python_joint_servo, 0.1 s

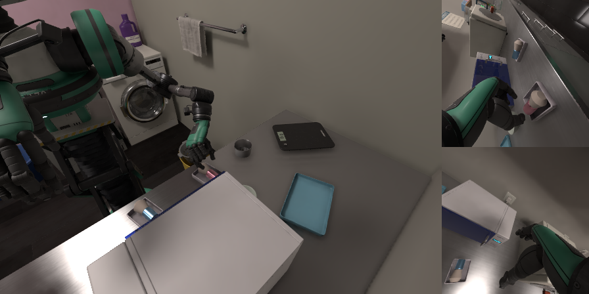R joints 85 11 -60 99 47 -110 68, 472 48 337, 0 -1 -100, 100 0 0, 96, tips 15 -12 123, 21 106 124, 4 106 125, -13 107 122, -28 104 102. L joints -23 33 29 123 71 -68 -84, 384 361 79, 50 17 -85, -36 93 -2, 23, tips 15 -20 125, 15 -73 125, 6 -43 74, -10 -40 66, -22 -39 60. Torso joints 337. Camera 818 186 568, -65 35 -68, 52 85 -6
right.servo_j([1.480, 0.187, -1.053, 1.725, 0.812, -1.923, 1.185])
right.gripper.move(0.096)
right.move_thumb(0.015, -0.012, 0.123)
right.move_index(0.021, 0.106, 0.124)
right.move_middle(0.004, 0.106, 0.125)
right.move_ring(-0.013, 0.107, 0.122)
right.move_little(-0.028, 0.104, 0.102)
left.servo_j([-0.403, 0.576, 0.512, 2.140, 1.246, -1.195, -1.467])
left.gripper.move(0.023)
left.move_thumb(0.015, -0.020, 0.125)
left.move_index(0.015, -0.073, 0.125)
left.move_middle(0.006, -0.043, 0.074)
left.move_ring(-0.010, -0.040, 0.066)
left.move_little(-0.022, -0.039, 0.060)
torso.move(0.337)

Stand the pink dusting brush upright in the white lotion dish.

left.servo_j([-0.407, 0.585, 0.499, 2.116, 1.271, -1.191, -1.552])
left.move_index(0.016, -0.073, 0.126)
left.move_middle(0.006, -0.043, 0.075)
left.move_ring(-0.010, -0.040, 0.067)
left.move_little(-0.020, -0.039, 0.060)
